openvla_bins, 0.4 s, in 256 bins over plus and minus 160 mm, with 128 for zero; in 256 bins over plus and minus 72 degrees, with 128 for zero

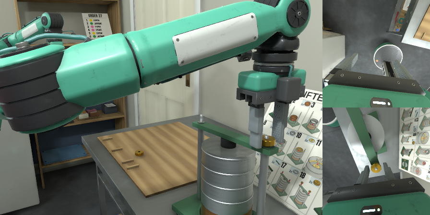R 189 54 486, 2 96 26, 90 -13 41, 42. L -471 -177 1241, 2 96 26, 51 22 -83, 110. Base. Camera 419, -2 -97 -26

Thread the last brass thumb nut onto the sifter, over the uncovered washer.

106 89 153 128 139 131 98 128 128 128 128 128 128 255 128 128 128
